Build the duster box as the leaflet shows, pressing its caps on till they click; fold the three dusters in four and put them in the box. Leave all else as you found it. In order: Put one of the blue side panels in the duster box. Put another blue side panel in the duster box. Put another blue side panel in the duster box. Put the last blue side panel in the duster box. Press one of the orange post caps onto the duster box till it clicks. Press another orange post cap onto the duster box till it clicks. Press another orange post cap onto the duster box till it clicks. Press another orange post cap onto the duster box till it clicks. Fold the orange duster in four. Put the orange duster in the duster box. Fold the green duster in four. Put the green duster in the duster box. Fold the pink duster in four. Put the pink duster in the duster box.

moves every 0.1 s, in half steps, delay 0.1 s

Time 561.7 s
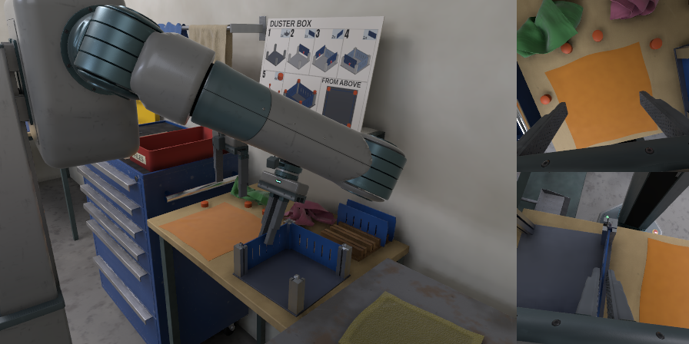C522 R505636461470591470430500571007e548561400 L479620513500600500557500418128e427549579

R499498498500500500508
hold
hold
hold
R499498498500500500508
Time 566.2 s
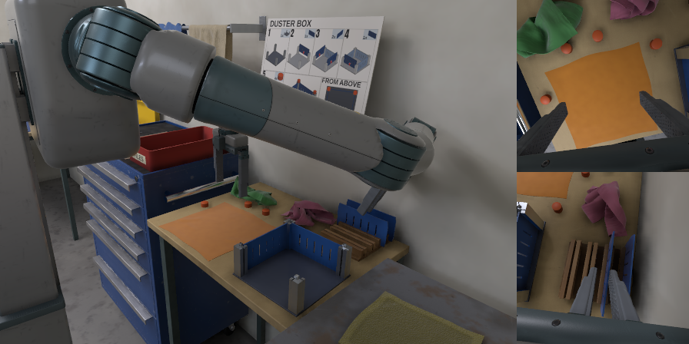C522 R576627489471590531574501567022e552553396 L479620513500600500557500418128e427549579

R489532512e493512525
R488532511e491514523
R491526508e492512520
R493518505
hold
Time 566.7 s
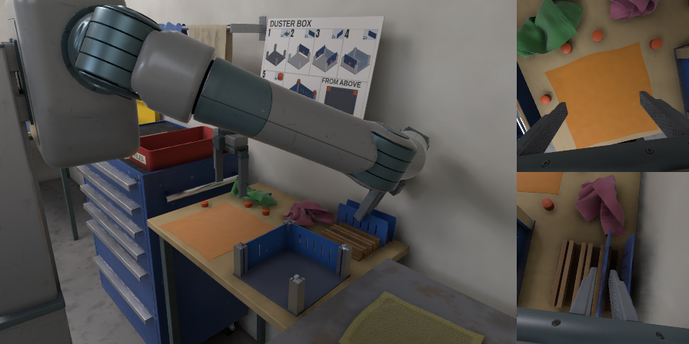C522 R575633492472591531574500567022e550556400 L479620512500600500557500418128e427549579

R496502501
hold
R496498501500500500497
hold
R497498499500500500492
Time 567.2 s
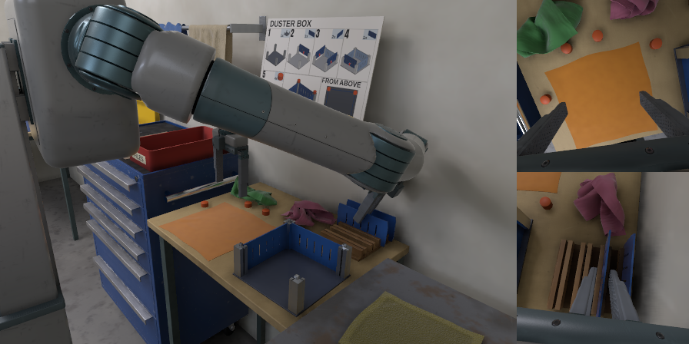C522 R575635493472591531574500567019e550556400 L479620512500600500557500418128e427549579

hold
hold
hold
R497496499500500500495
hold
hold
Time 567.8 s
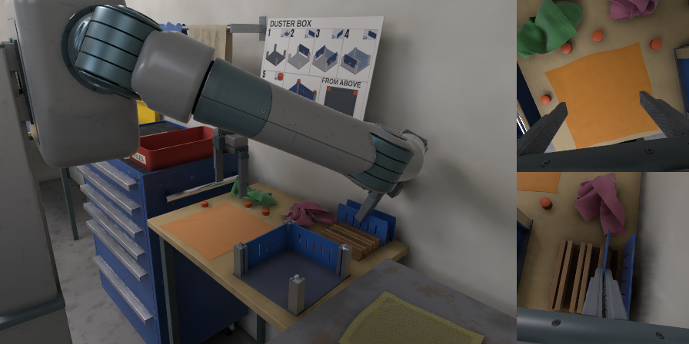C522 R575635493472591531574500567003e550556400 L479620512500600500558500418128e427549579

hold
R496496498500500500495
hold
hold
hold
hold
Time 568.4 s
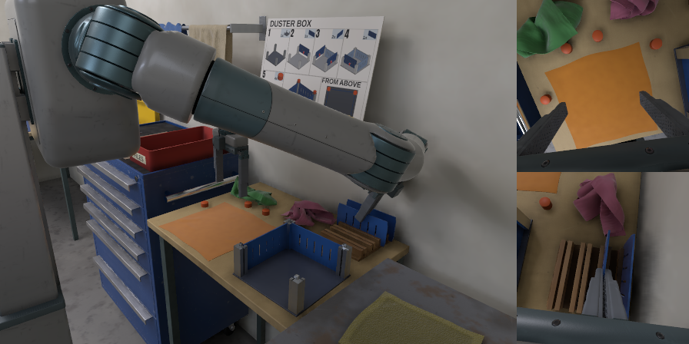C522 R575635493472591531574500567002e550556400 L479620512500600500558500418128e427549579

R495498496
R494498495
R491498494
hold
R490498492
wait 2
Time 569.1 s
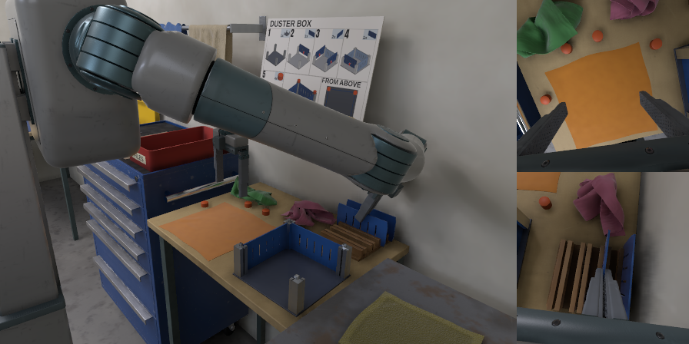C522 R575635493473591532574498567002e550556399 L480620513500600500558500418128e427549579

hold
hold
R494496495
R495492496
R496486498
R497474499
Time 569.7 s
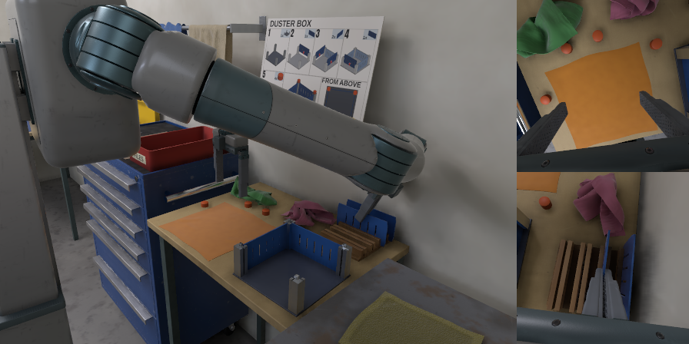C522 R575635493473591532574499567002e550556398 L479620513500600500558500418128e427549579

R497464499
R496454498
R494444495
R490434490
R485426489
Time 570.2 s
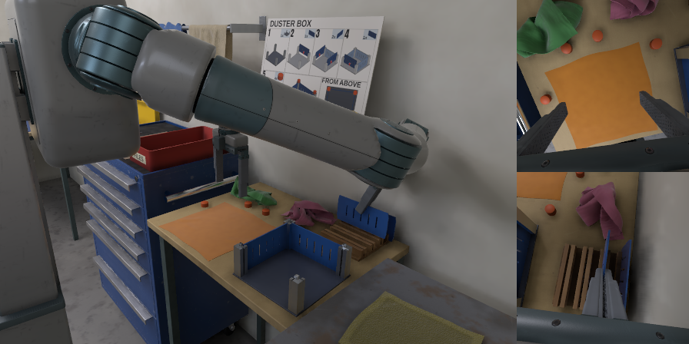C522 R574627493472591531575500567002e551553398 L479620512500600500557500418128e427549579

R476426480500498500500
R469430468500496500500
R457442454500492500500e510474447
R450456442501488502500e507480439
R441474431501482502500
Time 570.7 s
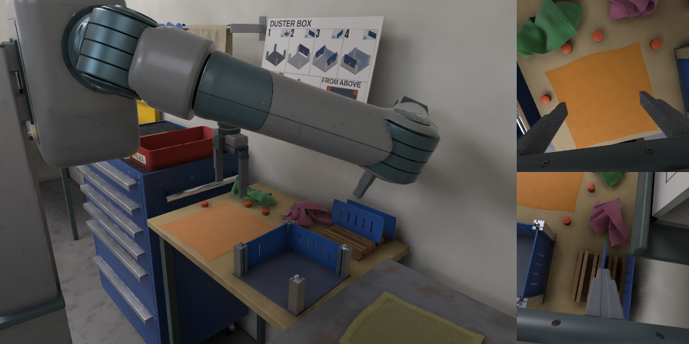C522 R569613487472591530573499569000e554548389 L479620512500600500557500418128e427549579

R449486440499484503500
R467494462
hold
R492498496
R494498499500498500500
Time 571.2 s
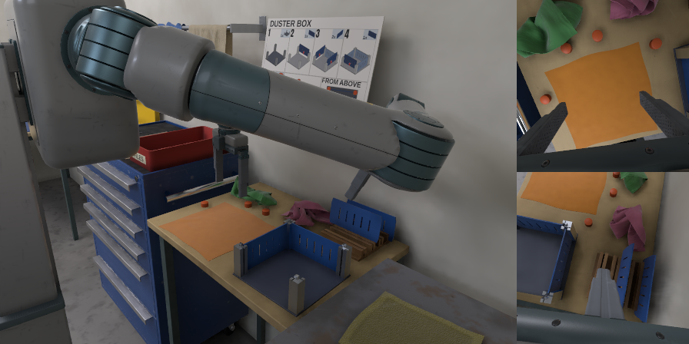C522 R562611478469591528567500574000e554546379 L479620512500600500558500418128e427549579

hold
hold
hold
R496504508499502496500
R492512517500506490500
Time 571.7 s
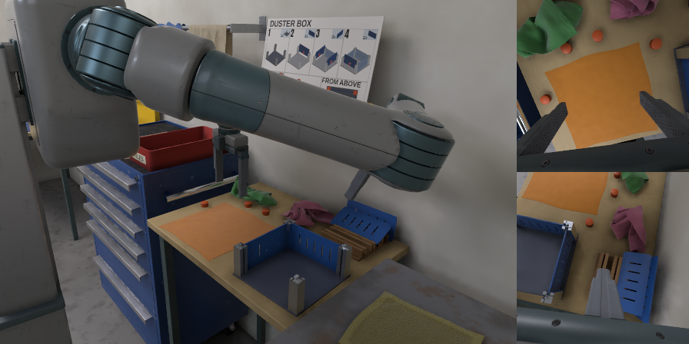C522 R561611478469591528567500574000e554546378 L479620512500600500557500418128e427549579

R488524535504510481500
R485534549506514474500
R481542561507516468500
R480546567507516464500
R483548570506516462500
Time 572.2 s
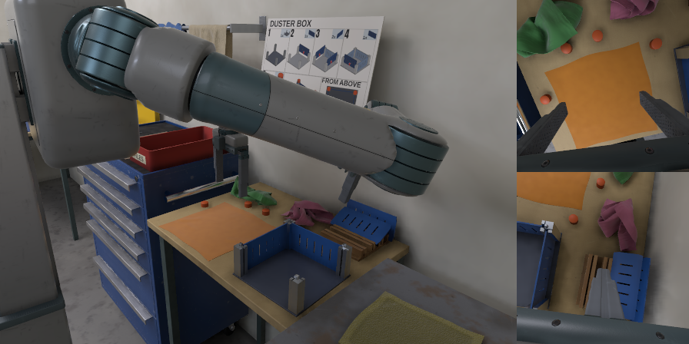C522 R559617486486594532572487568000e553549380 L479620512500600500558500418128e427549579

R485546573504514463500
R478550578497508461500
R489544583491508458500
R497540577490508461500
R504540570491508462500
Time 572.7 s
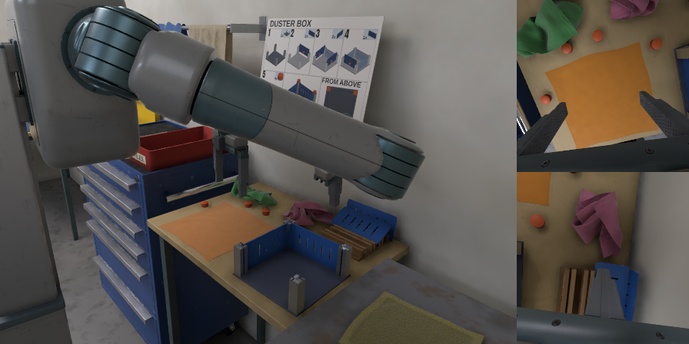C522 R557628502513593534572468562000e551556392 L479620513500600500558500418128e426549579

R506540559493506468500
R506538547496504476500
R507532532497502485500
R506530520
R508526512
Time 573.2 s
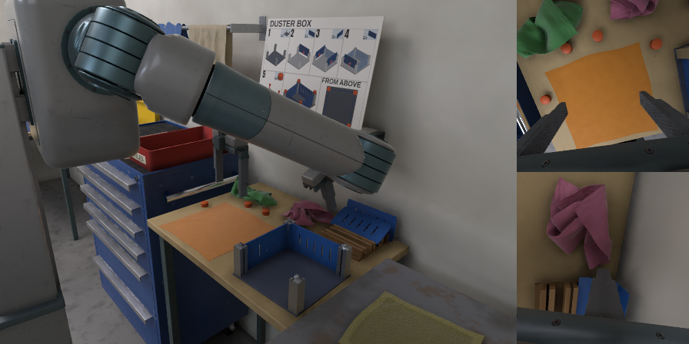C522 R558636513531591529567458561000e546561409 L479620513500600500557500418128e427549579

R507524507
R507518503
R506512498
R509504492
R511500488
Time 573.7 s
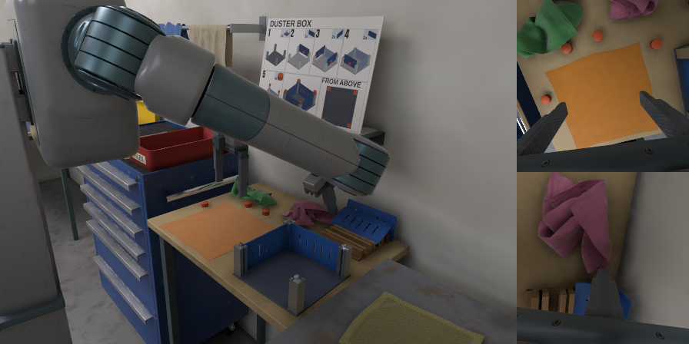C522 R560640514531591529567458561000e544564411 L479620513500600500557500418128e427549579

R513498484
R514498481
R517498479
R517498479
R517498479e507492488
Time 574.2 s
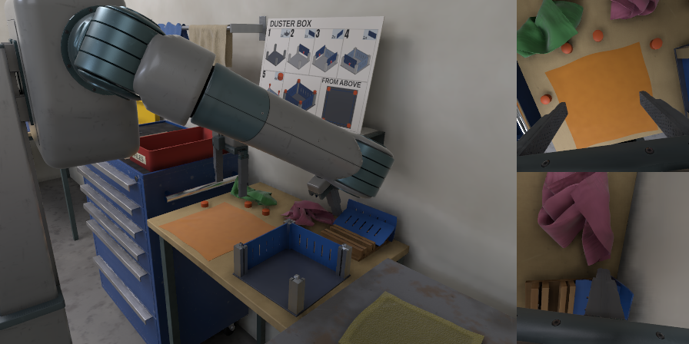C522 R563641511531591529567458561000e545563408 L479620513500600500558500418128e427549579

R517498479e507490488
R517498479
R514498481
R510498483
R507498488
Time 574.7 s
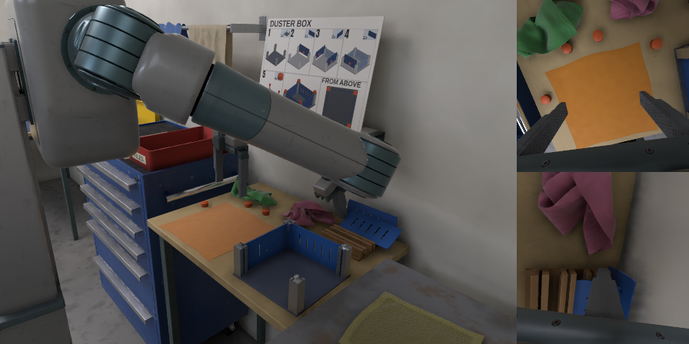C522 R567641507531591529567457561000e547562405 L479620513500600500558500418128e427549579

R504498492
hold
hold
hold
R496492498
R492484496
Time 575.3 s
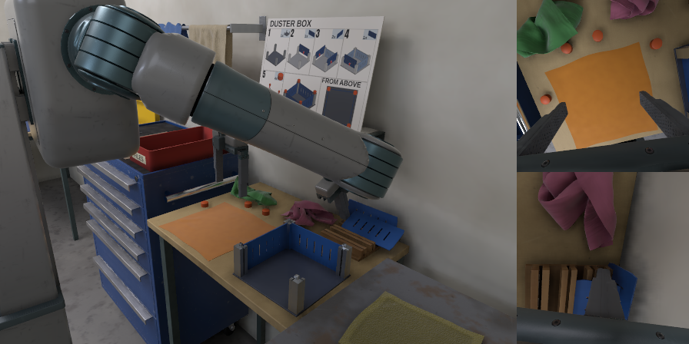C522 R568641506531591529567458561000e547561403 L479620513500600500557500418128e427549579

R490474490
R492468481500500500512
R510470464
R529476446500500500519
R550484427
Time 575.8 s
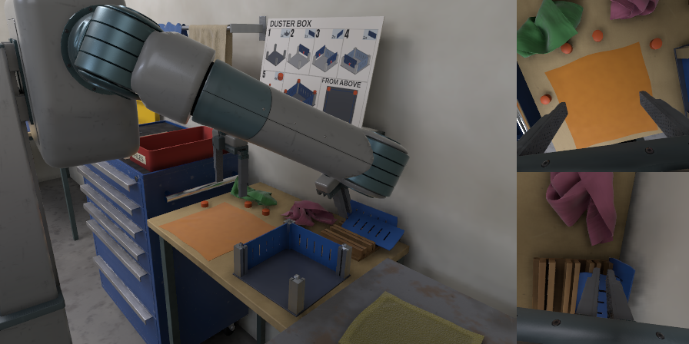C522 R568636502532590529567457561024e548559400 L479620513500600500557500418128e427549579

R562490417500500500513
R569494409
R570496411500500500510
R566498416
R559500423500500500508e504480442
